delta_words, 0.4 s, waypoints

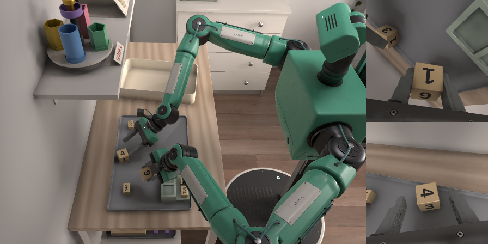R -182 987 744, -74 58 -34, -42 0 91, 66. L -93 962 606, -59 79 18, 39 47 -79, 39. Base. Camera 1060, 3 75 67, 100 -4 0

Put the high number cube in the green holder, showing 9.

R right 0 L right 15 up 5 away 2 tipaway 10 ccw 15 close 39 B500500500
